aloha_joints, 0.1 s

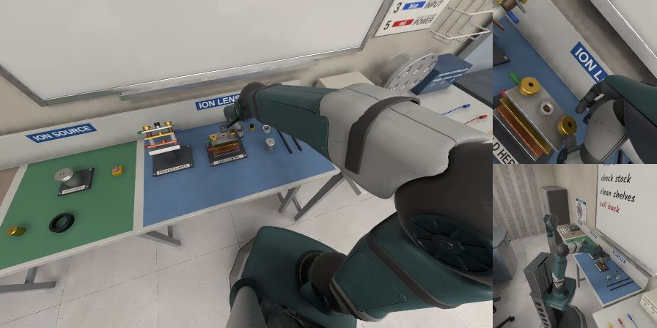R joints -50 5 112 25 0, 380 405 95, 1 1 -100, 64 77 2, 21, tips 14 21 107, 17 71 108, 6 44 74. Torso joints 460. Base. Head 23 58. Camera 4 197 547, 49 20 -85, 38 -92 0
[-0.874, 0.089, 1.952, 0.438, 0.001, 0.22, 0.014, 0.021, 0.107, 0.017, 0.071, 0.108, 0.006, 0.044, 0.074, 0.460, 0.000, 0.000, 0.000, 0.395, 1.013]

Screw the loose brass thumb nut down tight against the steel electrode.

[-0.897, 0.094, 1.947, 0.439, -0.001, 0.20, 0.017, 0.023, 0.106, 0.017, 0.071, 0.108, 0.006, 0.043, 0.074, 0.460, 0.000, 0.000, 0.000, 0.394, 1.013]
